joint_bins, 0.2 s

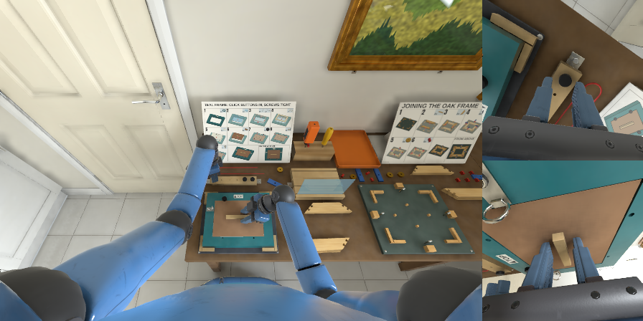R joints -13 -4 99 33 -86 -76, 398 -16 44, 0 55 -83, -100 0 0, 31. L joints -10 27 64 0 -91 -60, 584 123 46, 0 0 -100, 94 34 0, 31. Torso joints 713. Base. Head 0 55. Camera 100 0 858, 58 0 -82, 0 -100 0

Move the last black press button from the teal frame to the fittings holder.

128 128 128 128 128 128 83 123 116 155 128 113 133 83 128 128 128 128 128 128
